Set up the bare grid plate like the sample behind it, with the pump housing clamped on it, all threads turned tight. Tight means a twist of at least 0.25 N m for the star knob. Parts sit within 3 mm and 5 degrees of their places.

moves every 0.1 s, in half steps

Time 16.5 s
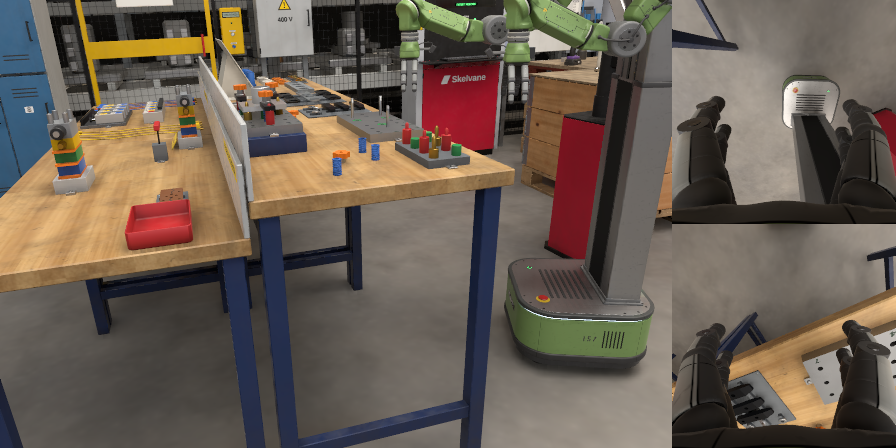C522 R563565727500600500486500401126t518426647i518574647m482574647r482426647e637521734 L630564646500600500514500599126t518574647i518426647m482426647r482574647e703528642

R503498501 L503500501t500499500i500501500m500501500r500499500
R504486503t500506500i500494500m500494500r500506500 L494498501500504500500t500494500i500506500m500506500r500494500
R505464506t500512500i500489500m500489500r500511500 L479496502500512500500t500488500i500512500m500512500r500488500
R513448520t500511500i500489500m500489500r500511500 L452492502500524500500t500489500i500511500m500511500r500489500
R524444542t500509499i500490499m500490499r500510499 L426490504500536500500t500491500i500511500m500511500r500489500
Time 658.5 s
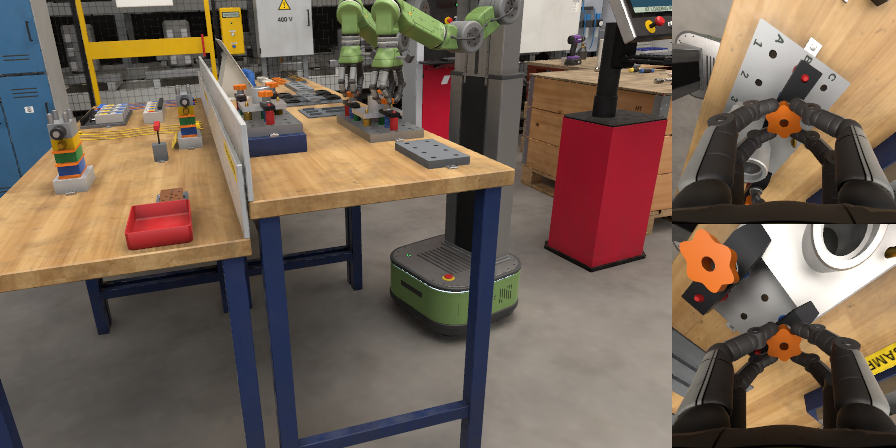C522 R511564693500600500455500411013t519486645i518515645m482514645r482485645e552525754 L537564648500600500423500436011t519513644i518486644m482485644r482515645e600524687

R503494505499618498500i501470484m501471484r501529485e496496497 L500496504498618501500e497500499
R503496505500618500500t498519491i501470484m501472485r501528485 L500496504498618501500
R503494505500618500500t499510496i501484494m501485494r501515494 L500496504500618500500t499480489i500532481m500533480r500467480
R501494506499618498500t501500500i500499500m500499500r500501500 L500496504500618500500t499493497i500516493m500517492r500482492
R501496506499592498500t500499500i500501500m500501500r500499500 L500496504498592501500t499508502i500495501m500497500r500503500
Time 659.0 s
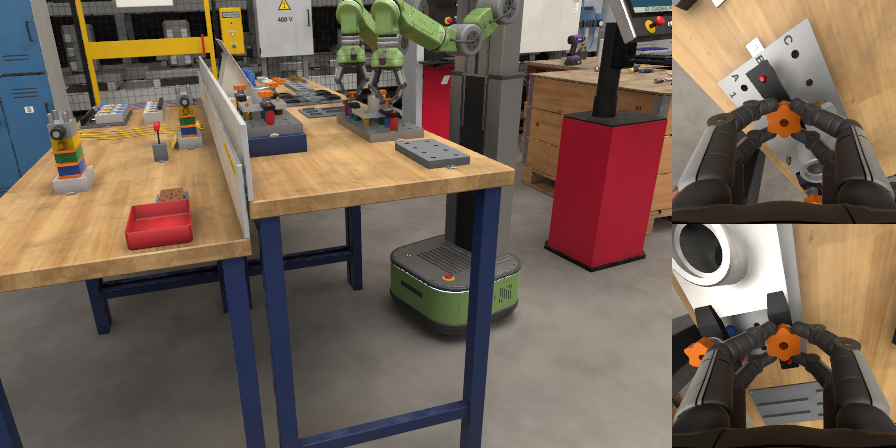C522 R511564693500600500400500497017t520484646i518517646m482516646r482483646e551528754 L537564648500600500407500537013t519514644i518486644m482484645r482516645e599526687

R503496505500546500500t500499499i500501499r500499499 L500496504498546501500t499513503i500488502m500489502r500511502
Rt499499499i500501499m500501499r500499499 Lt499513503i500486503m500489502r500512502
Rt499498499i500501499m500502499r500498499 Lt499510502i500487502m500489502r500511502
Rt499492500i500507500m500509500r500492500 Lt500502500i500495501m500494501r500504500
Rt499490501i500509500m500511501r500491501 Li500500499m500499500r500500499
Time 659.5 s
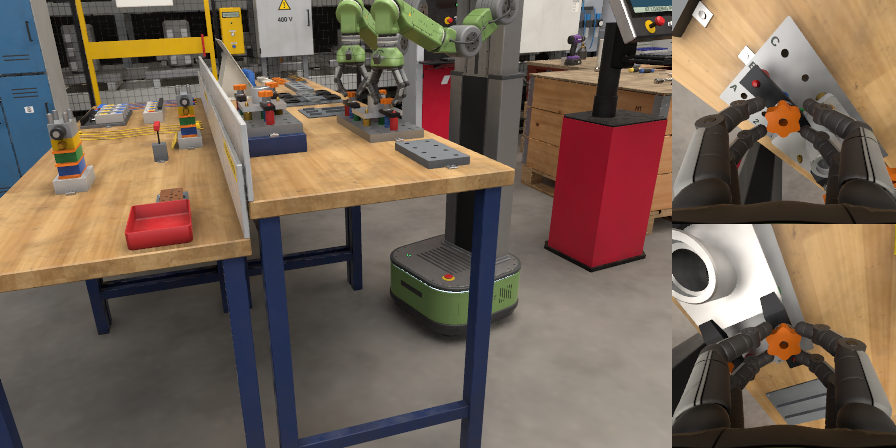C522 R511564693500600500400500509028t519478645i518522646m482522645r482478645e551528754 L536564648499600499412500547041t518528647i518471647m482471647r482528647e599527687

Rt499490501i500509500r500492501 Li500502500m500502500r500498500
Rt500497501i500504501m500503501r500497501 Lt500499500i500502500r500499500
Ri500500501
R500504500
hold
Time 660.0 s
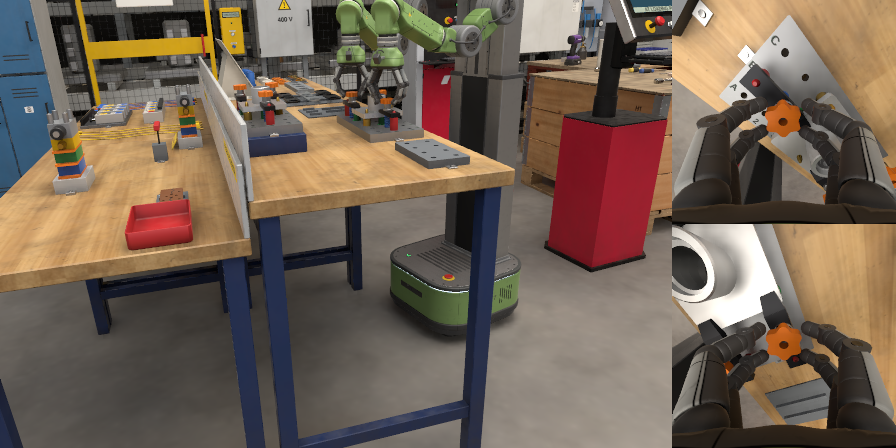C522 R511564693500600500400500508038t519473646i518527647m482527647r482473646e551528753 L536564648499600499412500547038t518527647i518473647m482473647r482527647e599527687

hold
hold
R502498504500452500500 L501498502500452500500
R502498504500404500500 L501498502500404500500
R502500504500384500500 L502498504500384500500
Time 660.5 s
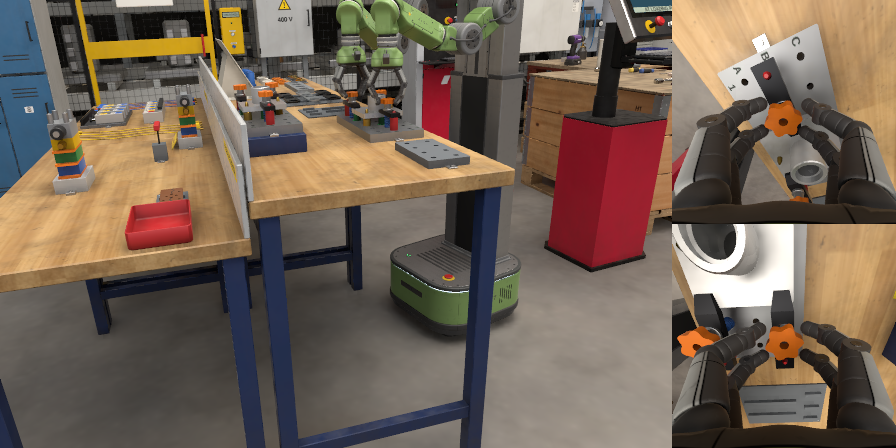C522 R511564693500600500407500464038t519473646i518527647m482527647r482473646e551527754 L536564648500600500400500504037t518527647i518473647m482473647r482527647e599525687

R501500502500382500500 L502498504501382502500
R501498502500382500500 L503498501501382502500
R501498502500382500500 L503498501500382500500
R501498502500384500500 L501498502500382500500
R501498502500382500500 L501498502500382500500
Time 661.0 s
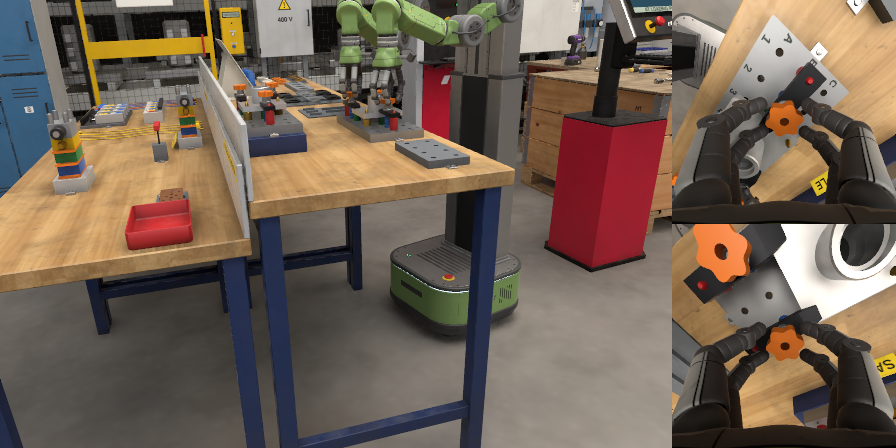C522 R511564693500600500489500401038t519473646i518527647m482527647r482473646e552523755 L536564648499600500451500413037t518527647i518473647m482473647r482527647e601519688

R502498504500382500500 L501498502500382500500
R502498504500384500500 L501498502500384500500
R503498501500382500500e500492500 L501498502501382502500e501486502
R503500501500382500500 L502498504501382502500
R501498502498382501500 L501498502500382500500
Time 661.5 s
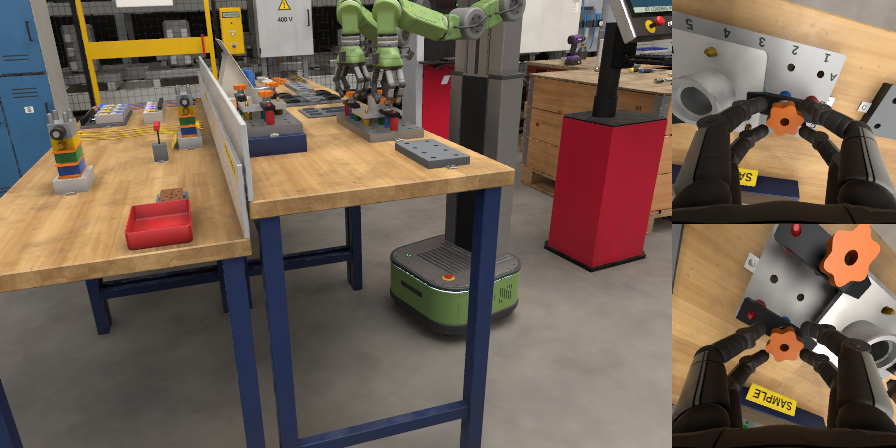C522 R511564693501600500583500444038t519473646i518527647m482527647r482473646e552520755 L536564648499600500554500416037t518527647i518473647m482473647r482527647e602514688

R501498502498382501500e501492502 L501498502500384500500e500490500
R502500504501382502500 L501498502500382500500
R501498502501382502500 L501498502501382502500e499502498
R501498502500382500500e499488498 L501498502501382502500e499506498
R501498502500382500500e496498497 L503500501500382500500e497502499
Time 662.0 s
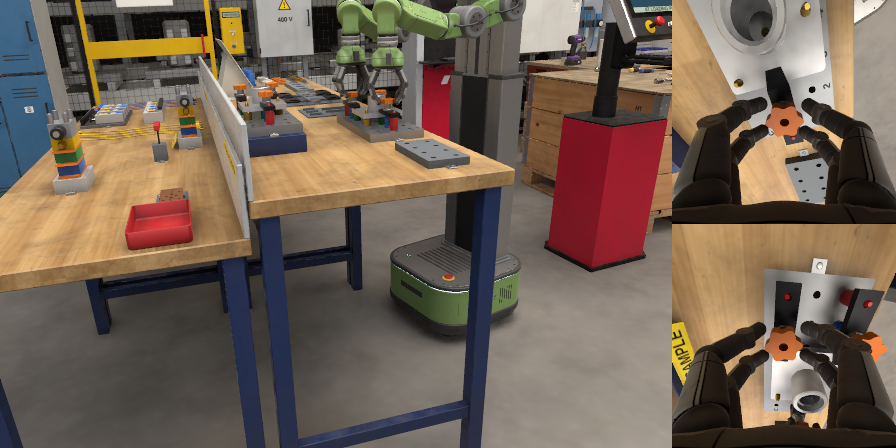C522 R511564693500600500588500548038t519473646i518527647m482527647r482473646e553517756 L536564648499600500600501509037t518527647i518473647m482473647r482527647e602513689

R502500504500382500500 L501498502500382500500e497500499
R502500504500382500500 L502498504500382500500
R501500502500382500500 L502498504501382502500e499500498
R501498502498382501500t500502500i500497500m500497500r500502500e499492498 L502500504501382502500t500497500i500503500m500504500r500497500e499506498
R501496502498382501500t500507500i500491500m500492500r500508500e500502500 L501498502500382500500t500491500i500509500m500509500r500492500e496506497
